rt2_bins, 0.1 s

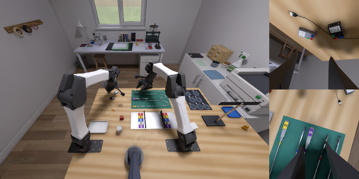R 455 -38 969, -16 46 -87, 88 46 8, 44. L 470 187 943, 46 32 -83, -67 73 -9, 64. Camera -79 -1 1517, 70 -1 -72, -1 -100 0

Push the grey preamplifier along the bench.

0 128 131 125 127 132 127 105 130 122 126 133 128 123 37
